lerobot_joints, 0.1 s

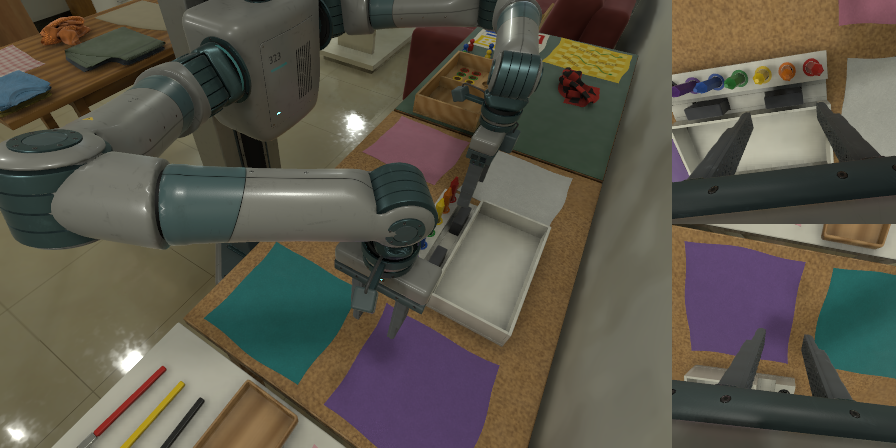R joints 122 56 -120 100 -74 84 -52, 589 -393 168, 0 0 -100, -100 -1 0, 50. L joints 101 16 -93 92 -80 89 75, 606 8 143, 0 0 -100, 0 100 0, 86. Torso joints 573. Base. Camera 685 -657 711, -36 55 -76, 83 55 0
{"right_j1.pos": 121.9, "right_j2.pos": 55.8, "right_j3.pos": -120.1, "right_j4.pos": 100.2, "right_j5.pos": -73.5, "right_j6.pos": 84.2, "right_j7.pos": -51.8, "right_grip.pos": 39, "left_j1.pos": 100.6, "left_j2.pos": 16.1, "left_j3.pos": -93.5, "left_j4.pos": 91.9, "left_j5.pos": -80.3, "left_j6.pos": 88.9, "left_j7.pos": 75.2, "left_grip.pos": 67, "t1.pos": 572.7, "forward.pos": 0.0, "left.pos": 0.0, "turn_left.pos": 0.0}

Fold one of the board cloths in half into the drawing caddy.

{"right_j1.pos": 122.3, "right_j2.pos": 55.0, "right_j3.pos": -119.4, "right_j4.pos": 105.1, "right_j5.pos": -73.4, "right_j6.pos": 83.4, "right_j7.pos": -46.3, "right_grip.pos": 39, "left_j1.pos": 101.0, "left_j2.pos": 19.1, "left_j3.pos": -93.7, "left_j4.pos": 95.5, "left_j5.pos": -80.0, "left_j6.pos": 88.8, "left_j7.pos": 80.7, "left_grip.pos": 63, "t1.pos": 572.7, "forward.pos": -0.2, "left.pos": -0.2, "turn_left.pos": 0.0}
